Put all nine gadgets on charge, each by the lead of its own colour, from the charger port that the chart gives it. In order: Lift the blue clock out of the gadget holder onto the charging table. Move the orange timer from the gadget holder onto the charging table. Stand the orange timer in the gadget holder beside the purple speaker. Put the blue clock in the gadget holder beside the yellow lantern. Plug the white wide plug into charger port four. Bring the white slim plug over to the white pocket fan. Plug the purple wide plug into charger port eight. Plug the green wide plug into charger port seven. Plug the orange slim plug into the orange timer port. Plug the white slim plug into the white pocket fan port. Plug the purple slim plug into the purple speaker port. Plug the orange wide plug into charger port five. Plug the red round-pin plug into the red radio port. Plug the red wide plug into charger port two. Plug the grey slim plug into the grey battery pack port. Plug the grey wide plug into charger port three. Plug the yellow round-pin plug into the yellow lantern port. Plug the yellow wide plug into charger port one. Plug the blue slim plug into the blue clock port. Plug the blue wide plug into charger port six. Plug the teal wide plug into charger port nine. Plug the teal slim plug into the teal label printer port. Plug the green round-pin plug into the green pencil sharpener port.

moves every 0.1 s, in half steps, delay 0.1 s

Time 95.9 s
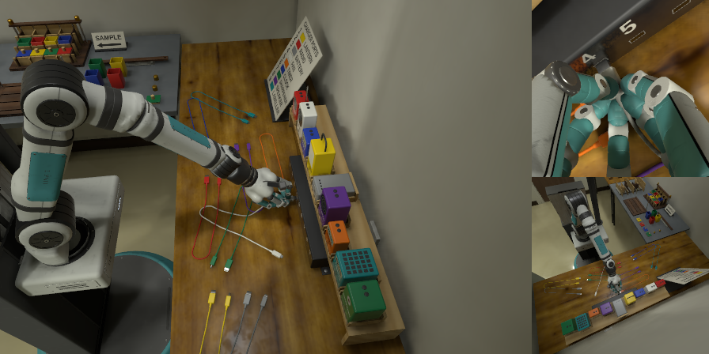C552 R515719406564576508424565490004t500484643i514495650m506504645r495503646l487495650e409598375

R500502500
R502500500
R502498498
R504496498
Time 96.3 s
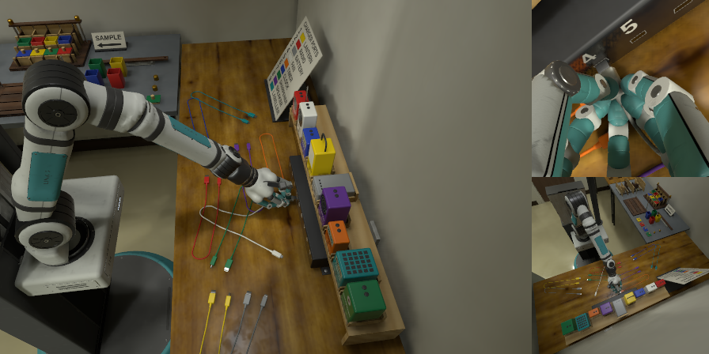C552 R516719407564576508424565491004t500484643i514495650m506504645r495504646l487495650e409598376

R506496498
Rl521507488
Rr510490493
hold
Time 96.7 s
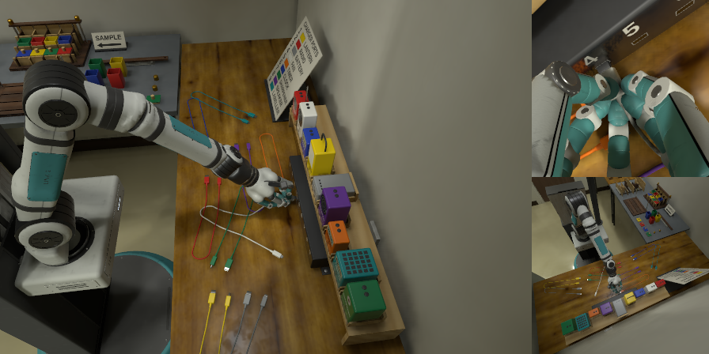C552 R516719407564576508424565490004t500484643i514496650m506504645r495504646l488496650e409599376

Rl521507489
hold
Rt500502500i477507487m489490492r511488491l523508487
R506496498t500503499i475508485m488488490r512486489l525508485
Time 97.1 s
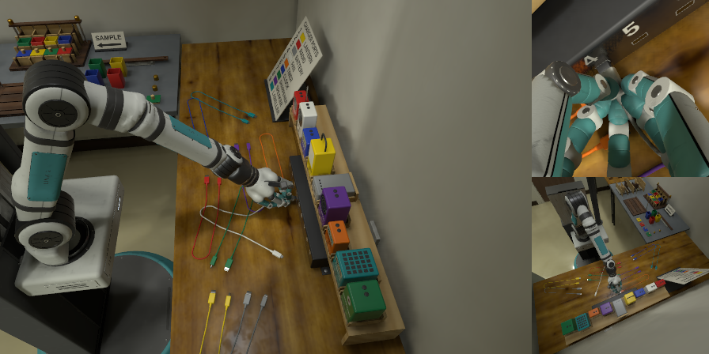C552 R516719407564576508424565490004t500484643i514496650m506504646r495504647l488496651e409599376

R508496498t500504498r513485489l526508485
R510496498i473508485m487487489r513484490l527508486
R512496498
R514496498r513483489l528508485
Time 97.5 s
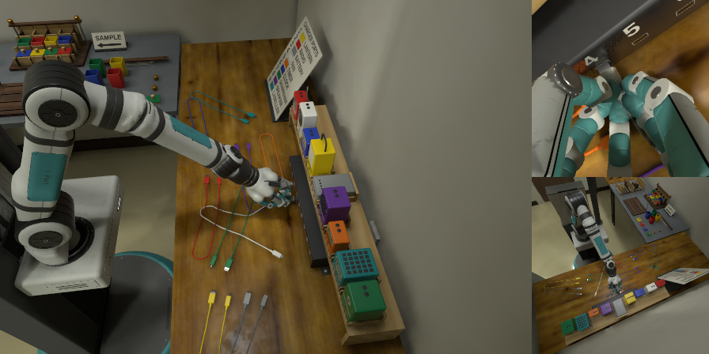C552 R516719407564577508424564490001t500488641i515496651m507504647r496504649l488497652e409599376

R516496498t500501500i471508484m486486488r513483488l528508485
R518496498i471508484r513482488
R518494498i470508484
R520494501m485484488l528507484
